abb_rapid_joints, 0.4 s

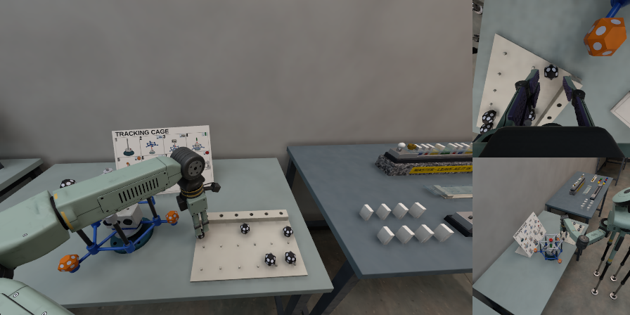R joints -64 105 87 122 76 85 15, 630 10 75, 0 0 -100, 96 29 0, 43. Torso joints 619. Base. Camera 242 -22 580, 81 -21 -55, -25 -97 0
MoveAbsJ [-63.8,104.7,86.6,122.0,75.6,85.2,15.1], vmax, fine, tool0;
g_MoveTo 43.2;
Set_torso [619.2];
Set_base [0.0,0.0,0.0];

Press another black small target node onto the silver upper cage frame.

MoveAbsJ [-63.8,104.5,87.1,122.1,76.1,84.8,14.6], vmax, fine, tool0;
